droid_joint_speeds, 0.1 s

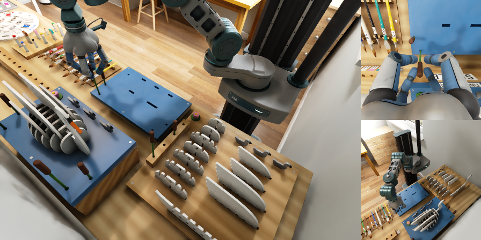R joints 60 -18 39 61 -1 80 -86, 502 -465 998, 0 0 -100, 71 71 0, 28, tips 0 -24 157, 23 0 157, 0 23 157, -23 0 157. Torso joints 583. Base. Camera 802 110 1491, -52 -31 -80, -59 81 7

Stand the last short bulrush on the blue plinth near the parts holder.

[-0.04, 0.05, -0.02, -0.13, -0.02, 0.16, 0.00, 0.81, 0.000, 0.000, 0.000, 0.000, 0.000, 0.000, 0.000, 0.000, 0.000, 0.000, 0.000, 0.000, 0.000, 0.000, 0.000, 0.00]
